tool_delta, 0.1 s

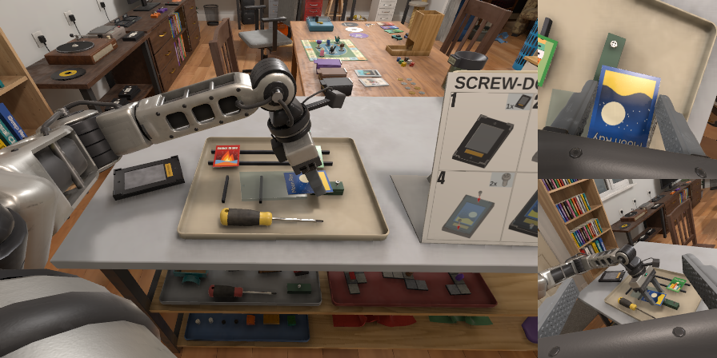R 278 -8 133, -66 15 74, 75 5 66, 110. L 91 354 386, 41 91 4, 10 -1 -99, 62. Base. Head 34 43. Camera 432, 0 68 73, 100 0 0

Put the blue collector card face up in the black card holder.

R500500500 L452482475500498496490 B500500500 E500500
